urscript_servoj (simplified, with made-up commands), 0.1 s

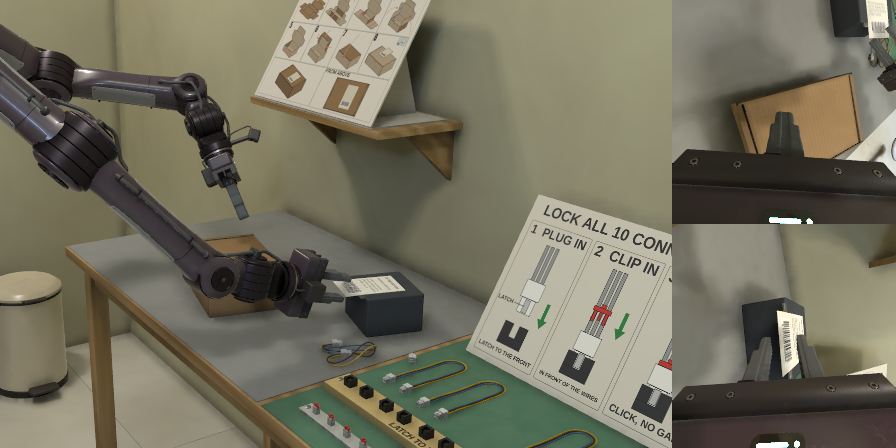R joints 49 25 -102 33 30 7 8, 735 -236 882, 90 31 -31, 34 -3 94, 29. L joints 50 20 -45 53 -62 -19 76, 645 80 938, 25 -48 -84, -33 -86 40, 0. Torso joints 870. Base. Camera 180 -1549 1452, 37 88 -30, 93 -38 3
right: servoj([0.8529, 0.4318, -1.7873, 0.5683, 0.5176, 0.1137, 0.1408])
right: rq_move(187)
left: servoj([0.8660, 0.3505, -0.7802, 0.9296, -1.0829, -0.3298, 1.3303])
left: rq_move(255)
set_torso([0.870])
set_base([0.000, 0.000, 0.0000])

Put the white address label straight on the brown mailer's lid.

right: servoj([0.8479, 0.4118, -1.7807, 0.5343, 0.5137, 0.1235, 0.1453])
left: servoj([0.8635, 0.3528, -0.7793, 0.9361, -1.0839, -0.3315, 1.3325])
set_base([0.000, 0.000, 0.0001])
